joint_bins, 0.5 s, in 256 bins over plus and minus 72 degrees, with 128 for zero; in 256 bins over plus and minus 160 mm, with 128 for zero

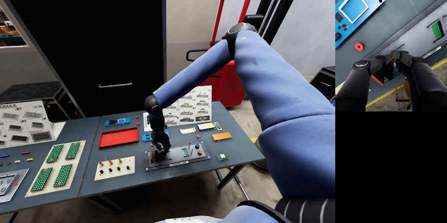R joints 102 20 -126 123 -60 -4 -41, 549 -67 61, -5 -6 -100, -65 -75 7, 0, tips 0 -12 177, 15 8 178, -15 11 178. Torso joints 809. Base. Head -12 43. Camera 139 -22 780, 71 -14 -69, -20 -98 0

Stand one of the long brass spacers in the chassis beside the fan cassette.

127 128 128 128 128 127 128 1 128 128 128 128 128 128 128 128 128 128 128 128 128 128 128
